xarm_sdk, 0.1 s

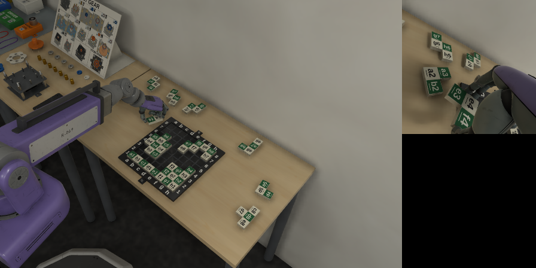R 641 -29 856, 0 -1 -100, 83 -55 0, 55, tips 15 12 122, 24 82 123, 7 82 123, -8 28 65, -17 31 57. Base. Camera -172 -684 1907, 59 32 -74, 50 -87 2
arm.set_servo_cartesian([641.4, -29.2, 856.2, 179.9, 0.4, 56.6])
arm.set_gripper_position(500)
arm.move_thumb(15.0, 11.8, 122.2)
arm.move_index(23.6, 81.6, 123.1)
arm.move_middle(6.6, 81.5, 123.2)
arm.move_ring(-8.0, 28.4, 65.1)
arm.move_little(-17.1, 31.0, 56.8)
base.move(0.0, 0.0, 0.0)

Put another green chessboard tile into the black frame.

arm.set_servo_cartesian([651.5, -69.1, 857.5, 179.4, -0.3, 75.6])
arm.set_gripper_position(365)
arm.move_thumb(15.7, 24.0, 120.6)
arm.move_index(23.6, 74.1, 123.0)
arm.move_middle(6.4, 74.0, 122.0)
arm.move_ring(-8.1, 28.4, 63.8)
arm.move_little(-16.6, 31.1, 57.4)
